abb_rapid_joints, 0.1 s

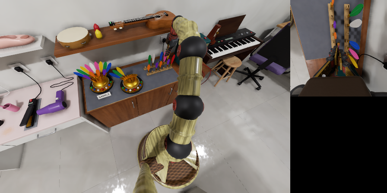R joints 22 35 13 55 5 66 -119, 773 -268 223, 19 1 -98, 98 10 19, 2. Torso joints 33. Base. Camera 45 168 809, 49 -15 -86, -29 -96 0
MoveAbsJ [21.5,35.4,13.4,55.5,5.2,65.8,-118.9], vmax, fine, tool0;
g_MoveTo 1.8;
Set_torso [33.0];
Set_base [0.0,0.0,0.0];

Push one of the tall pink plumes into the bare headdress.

MoveAbsJ [20.2,30.2,14.4,59.7,2.1,66.1,-116.2], vmax, fine, tool0;
g_MoveTo 0.0;
